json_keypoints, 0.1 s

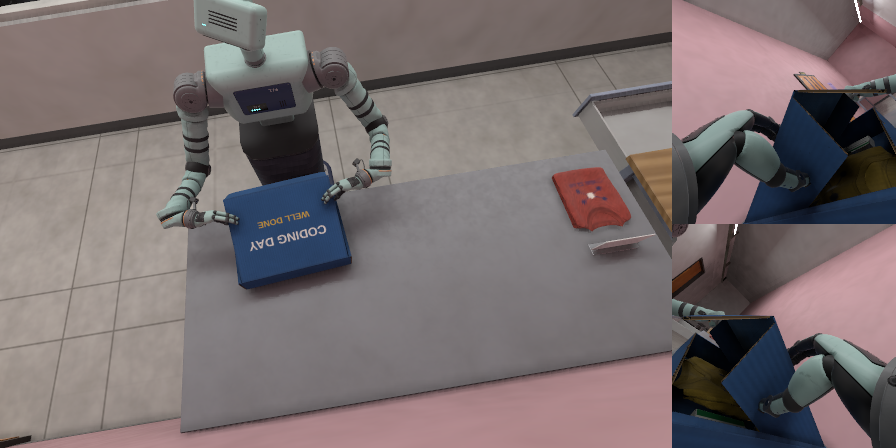R 478 -177 937, 17 79 -59, 27 54 80, 54, tips 12 5 105, 18 72 105, 3 71 105. L 458 155 937, 28 -76 -59, -34 50 -80, 54, tips 13 -6 105, 18 -73 106, 3 -73 105. Base. Camera 970 146 1889, -40 1 -92, 17 98 -6
{"right": {"points": [457.5, -272.0, 1008.1, 468.0, -197.1, 908.0, 488.2, -157.4, 967.0], "thumb": [11.8, 4.9, 104.8], "index": [17.7, 71.9, 105.3], "middle": [3.4, 71.0, 105.4]}, "left": {"points": [423.8, 245.8, 1007.8, 445.3, 173.5, 907.3, 470.5, 136.7, 966.6], "thumb": [13.4, -5.8, 105.0], "index": [17.8, -72.7, 105.9], "middle": [3.3, -72.6, 105.3]}, "base": [0.0, 0.0, 0.000]}

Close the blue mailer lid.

{"right": {"points": [458.9, -278.8, 1007.9, 470.4, -201.6, 911.0, 488.3, -166.7, 962.9], "thumb": [12.1, 10.8, 104.8], "index": [17.7, 66.8, 105.3], "middle": [3.4, 70.0, 105.4]}, "left": {"points": [423.7, 252.2, 1008.3, 446.2, 178.0, 910.8, 469.0, 145.0, 964.0], "thumb": [12.4, -11.8, 105.0], "index": [17.8, -69.7, 105.9], "middle": [3.3, -70.6, 105.3]}, "base": [0.0, 0.2, 0.000]}
